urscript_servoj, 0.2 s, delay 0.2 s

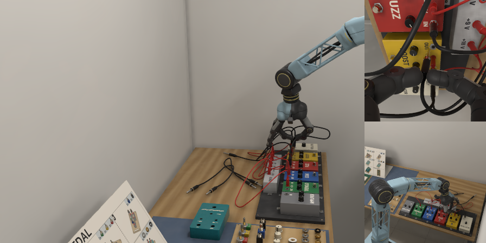R joints -2 15 -27 110 -9 53 -23, 582 -276 134, -2 -25 -97, 100 7 -4, 4, tips 0 -15 159, 30 95 176, 0 12 161, -30 95 176. Torso joints 320. Base. Camera 241 1500 722, 41 -87 -27, -91 -41 -5
servoj([-0.0345, 0.2564, -0.4724, 1.9133, -0.1628, 0.9223, -0.4024])
rq_move(248)
set_thumb([0.000, -0.015, 0.159])
set_index([0.030, 0.095, 0.176])
set_middle([0.000, 0.012, 0.161])
set_ring([-0.030, 0.095, 0.176])
set_torso([0.320])
set_base([0.000, 0.000, 0.0000])

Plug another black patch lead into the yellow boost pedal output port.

servoj([-0.0449, 0.2863, -0.4713, 1.8880, -0.1763, 0.9419, -0.3854])
rq_move(255)
set_thumb([0.000, -0.001, 0.150])
set_middle([0.000, -0.009, 0.147])
set_ring([-0.030, 0.096, 0.176])
set_base([0.000, 0.000, 0.0002])
